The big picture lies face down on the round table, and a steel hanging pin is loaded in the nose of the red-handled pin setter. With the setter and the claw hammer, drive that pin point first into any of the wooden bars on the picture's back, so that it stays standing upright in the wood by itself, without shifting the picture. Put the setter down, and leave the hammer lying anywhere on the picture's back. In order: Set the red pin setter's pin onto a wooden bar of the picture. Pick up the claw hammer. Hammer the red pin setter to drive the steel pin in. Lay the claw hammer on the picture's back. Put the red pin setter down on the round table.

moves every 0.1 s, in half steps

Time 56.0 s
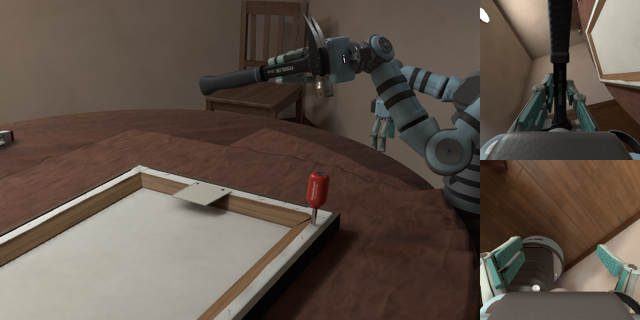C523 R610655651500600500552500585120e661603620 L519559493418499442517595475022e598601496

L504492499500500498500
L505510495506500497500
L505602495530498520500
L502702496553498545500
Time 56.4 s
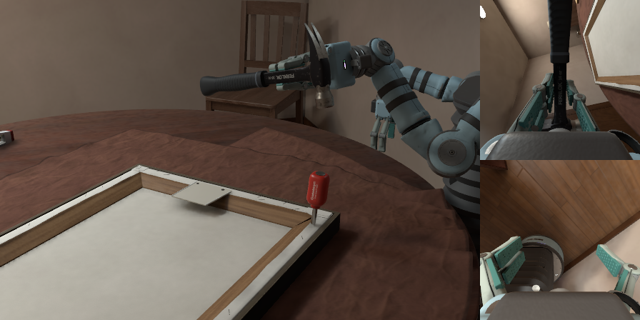C523 R610655652500600500552500585120e661603620 L519567493418501442512598485022e602603493

L504640499533500528500
L504438501482502480500
L503320504457500456500
L505446505489500493500
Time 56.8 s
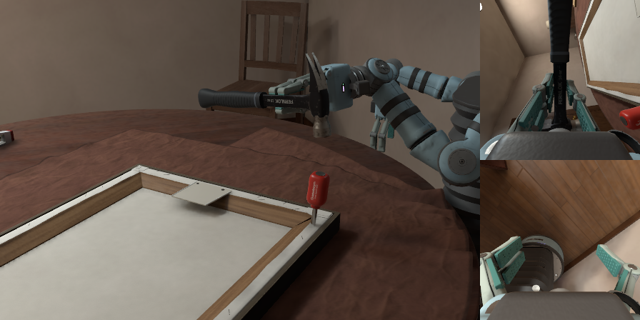C523 R610655651500600500552500585120e661603620 L519572492418503443512598487022e601603493

L502640498535498541500
L501650496534500537500
L502466498490502487500
L502316502460498454500
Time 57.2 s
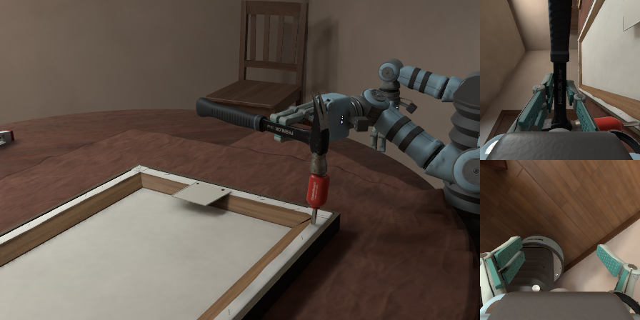C523 R610655651500600500552500585120e661603620 L519581492418500442504600493022e609608492

L503410504482500484500
L504612501528498534500
L502672496537500541500
L502512496500502498500
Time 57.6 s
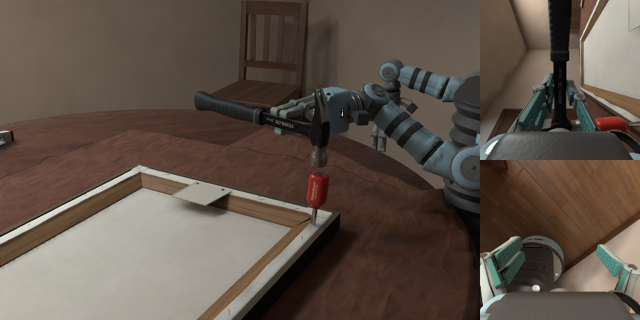C523 R610655652500600500552500585120e661603620 L520586492419496442496600499022e612609493

L502326500462498455500
L503312506459500460500
L505402505476502487500
hold
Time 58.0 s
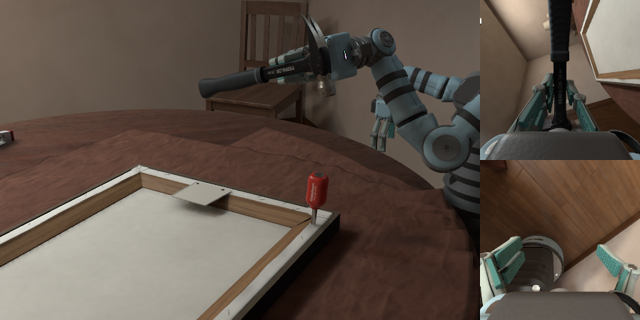C523 R610655652500600500552500585120e661603620 L520559493418504442522595477022e596599495

hold
hold
L499500496502500500500
L497520492509498505500
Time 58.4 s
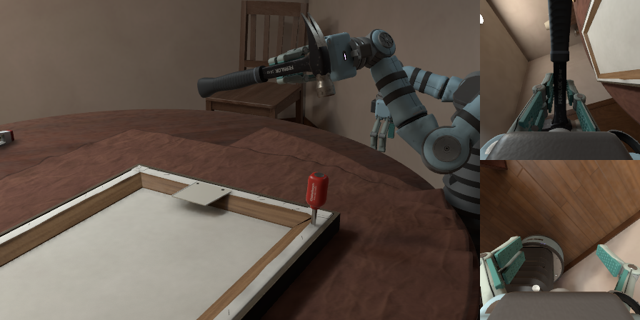C523 R610655651500600500552500585120e661603620 L519559492418503442520595477022e596599494

L499612492529498526500
L501712492550500549500
L504642497531502528500
L504438502485502478500
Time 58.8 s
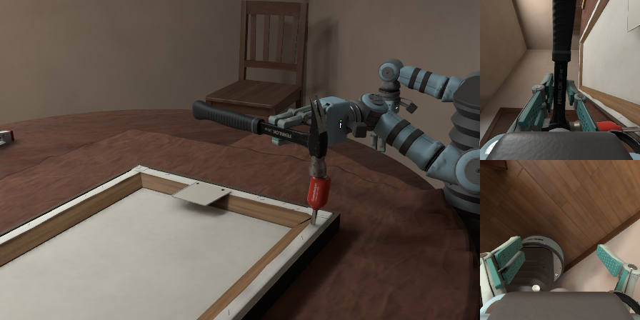C523 R610655651500600500552500585120e661603620 L519587490419496442496600499023e612609490

L501322504463498455500
L503456504493500489500
L504640499536500537500
L502644496534500537500
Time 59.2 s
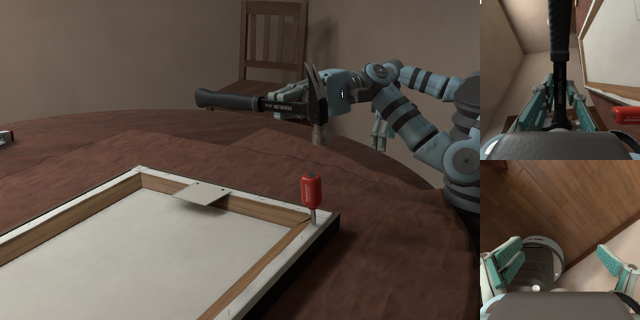C523 R611655652500600500552500585120e661603620 L519581491419501442503600496022e608606490

L502466498491500493500
L501316504461500457500
L503414504484502482500
L506614501528500530500
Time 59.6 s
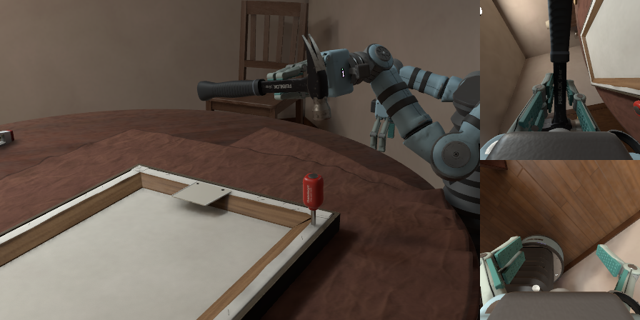C523 R610655652500600500552500585120e661603620 L519568491418504443515598486022e601602491

L502672496539500541500
L500502498500500500500
L500332502463498455500
L503308506461500459500
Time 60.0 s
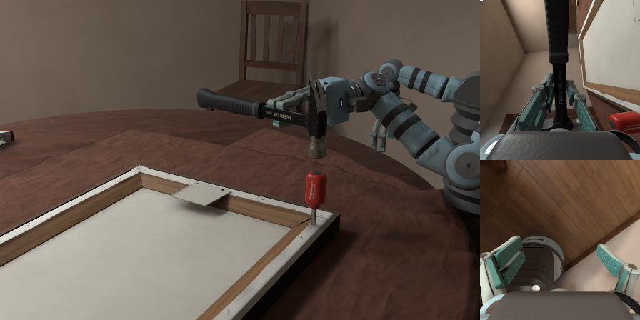C523 R610655651500600500552500585120e661603620 L518572490419503442512598487022e603603491

L507402505478502481500
L504470501
hold
hold
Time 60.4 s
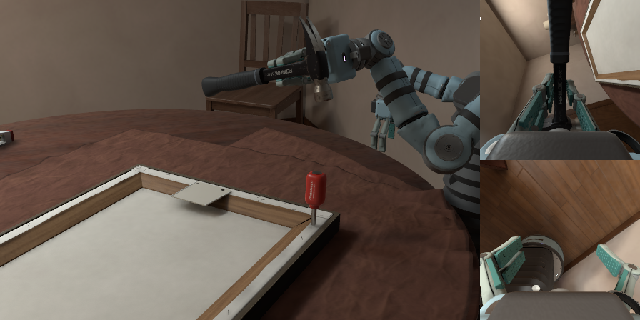C523 R610655651500600500552500585120e661603620 L519560491419505442521595478022e596598493

L503496506498500502500
L510496515
L510564513514500518500
L503670504543500542500
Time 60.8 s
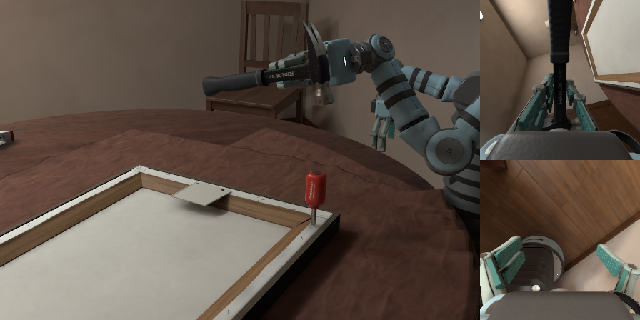C523 R610655652500600500552500585120e661603620 L520565493419502442515597483022e600602494

L502692496547500540500
L504524499504502499500
L502336502459500456500
L501376504477500477500
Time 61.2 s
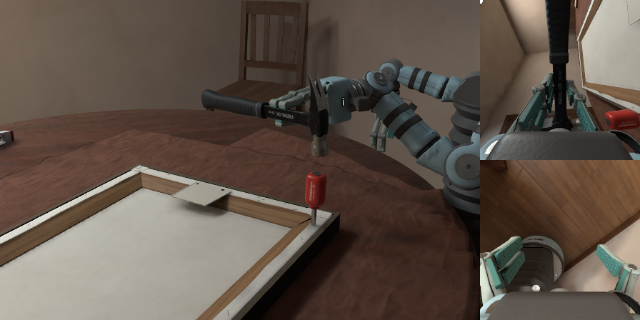C523 R610655651500600500552500585120e661603620 L519572492418504442513598488022e603604494

L504580502521498525500
L504676497541498544500
L502524496502502502500
L500336500461500457500
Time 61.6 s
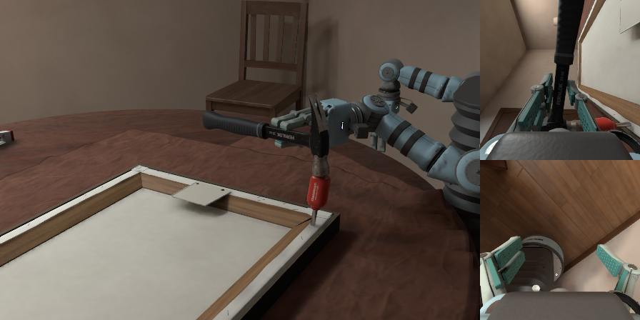C523 R610655651500600500552500585120e661604620 L520585492419497442500600495023e612609493

L501374504477500473500
L506578503522502517500
L504674499542500538500
L501520496502500500500
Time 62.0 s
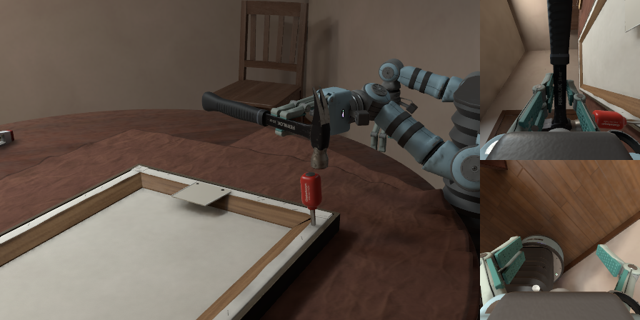C523 R610655652500600500552500585120e661603620 L520587493418497442496600499023e613610493

L498334500461498459500
L501304504460500463500
L505396505474502485500
L504468501
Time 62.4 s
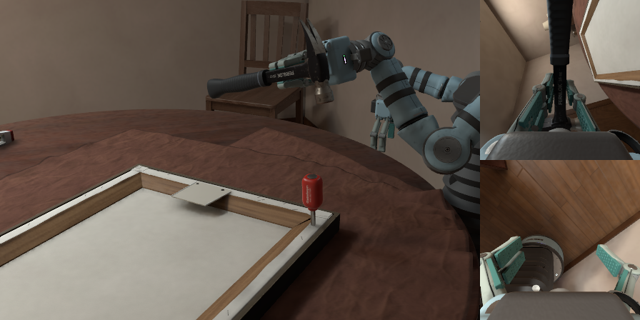C523 R610655652500600500552500585120e661603620 L520560493419504442521595477022e597600496

L501496496
hold
hold
L500492502
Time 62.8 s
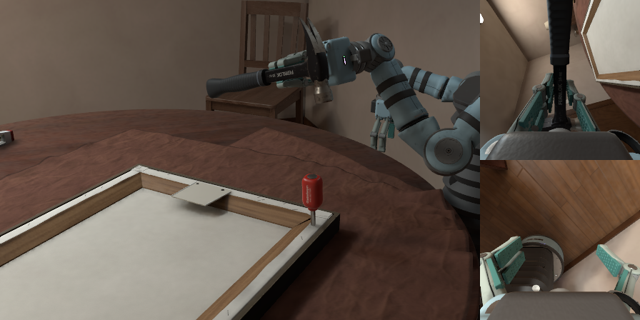C523 R610655651500600500552500585120e661603620 L519560493418503442520595477022e597600495

L494492497498500504500
L493566493518500518500
L497678494547500540500
L502686496546500536500
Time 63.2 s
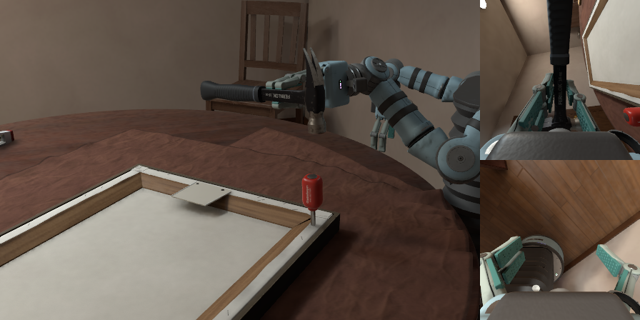C523 R610655652500600500552500585120e661603620 L518576492419499442504600493022e606606492

L506508501501500496500
L503330504457498458500
L503412504482500484500
L504618501530500530500
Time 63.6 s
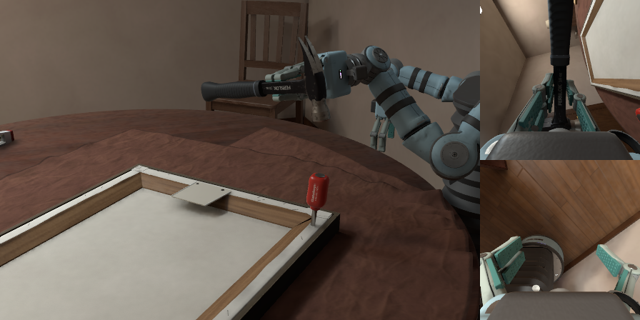C523 R610655652500600500552500585120e661603620 L518569492419503442514598486022e601603493

L502660496538500537500
L502486498493502493500
L502322502457500458500
L503410504482500482500
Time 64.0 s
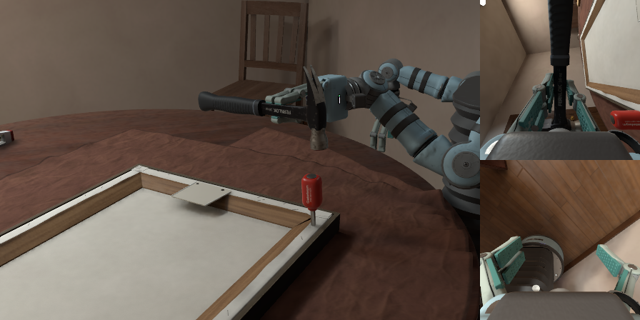C523 R610655651500600500552500585120e661603620 L517570491418501442512598484022e602604492

L506616503533500526500
L504658499540500533500
L502486498495502493500
L500322500457498458500
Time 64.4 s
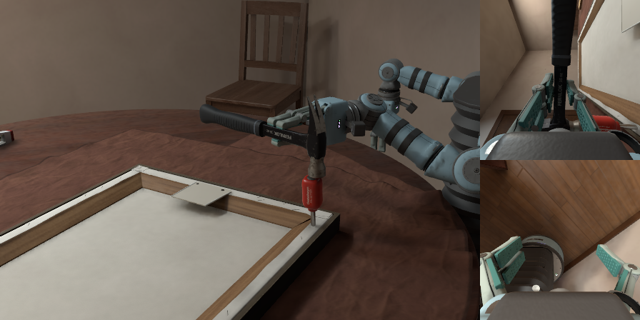C523 R610655651500600500552500585120e661603620 L518583492418499442503600494022e609608492

L502406502482500484500
L506612501530500530500
L504660499538500537500
L502480498493500491500
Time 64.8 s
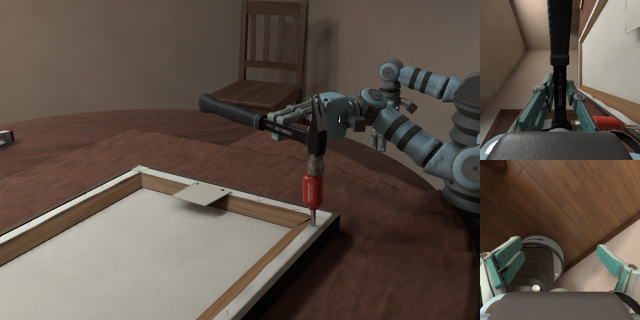C523 R610655652500600500552500585120e661603620 L518587492418496443496600499023e612609492

L500324502457498456500
L503414504482500486500
L506614501530500532500
L504662497540500537500
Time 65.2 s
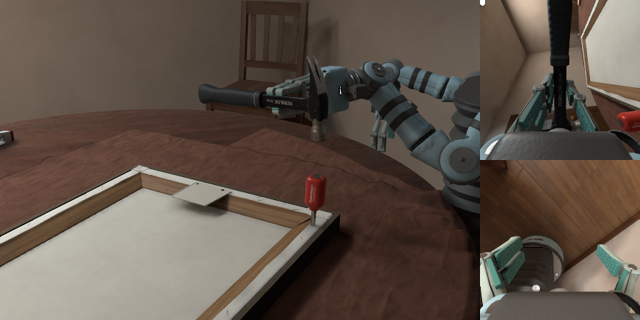C523 R611655652500600500552500585120e661603620 L518579492419498442502600495022e608607492

L500482498493502491500
L500316502456498454500
L503316504458500464500
L507418505479500489500
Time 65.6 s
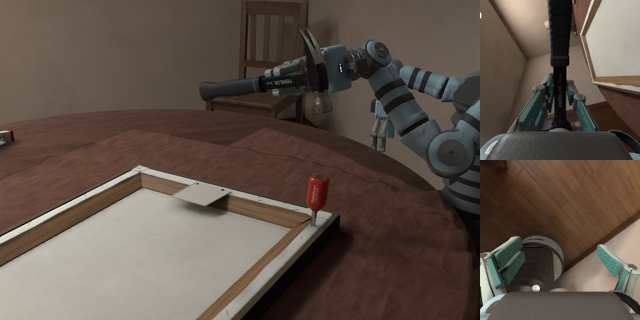C523 R610655651500600500552500585120e661603620 L518562492418504442520596479022e597599494

hold
L500498498
L498498498
L494504499506498501500
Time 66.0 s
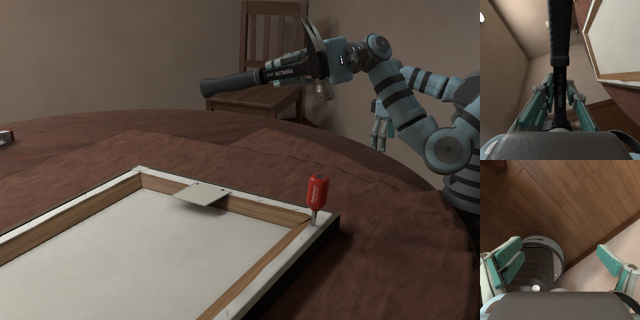C523 R610655651500600500552500585120e661603620 L518560492419502442519595477021e597599494

L484512498516496500500
L472526494527494497500
L463538491535492494500
L455552486543490493500
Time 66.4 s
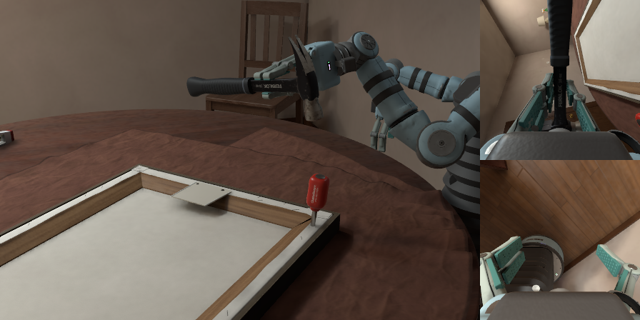C523 R610655652500600500552500585120e661603620 L513565491421512440520598493021e593596496

L453558486549490492500
L456558484553490493500
L460556483553488493500
L464556479555488493500
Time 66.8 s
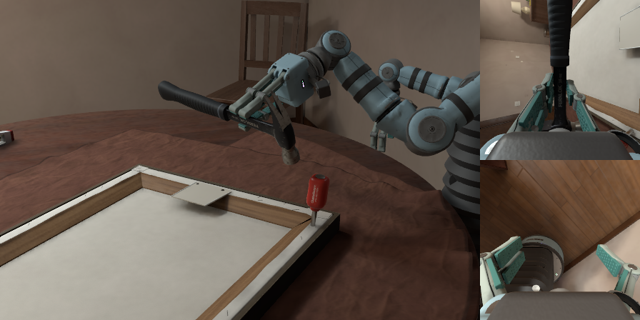C523 R610655651500600500552500585120e661603620 L501580486428542444524590537022e586589495

L470556480553488493500
L475554479555488493500
L477550479555488493500
L480546479555488493500
